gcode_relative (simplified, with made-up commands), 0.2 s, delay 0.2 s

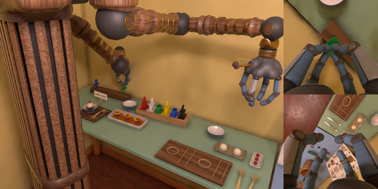R 554 -547 471, 0 0 -100, 100 9 0, 55, tips 0 -37 179, 27 0 179, 0 37 179, -27 0 179. L 663 555 141, 15 4 -99, -91 -38 -15, 17, tips 0 17 178, 12 -1 178, 0 -20 179, -13 -1 179. Base. Camera -351 -918 898, 57 70 -43, 78 -63 1

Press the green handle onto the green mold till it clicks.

T1 G91 G1 X0.0 Y0.0 Z0.0 A0.0 B0.0 C0.0 S55.2
T2 G91 G1 X1.5 Y-12.4 Z35.3 A0.0 B0.0 C0.0 S2.0
T2 M100 (thumb) 0.0 -3.0 -3.0
T2 M100 (index) -3.1 0.1 -5.1
T2 M100 (middle) 0.0 4.1 -5.1
T2 M100 (ring) 3.0 0.0 -5.0
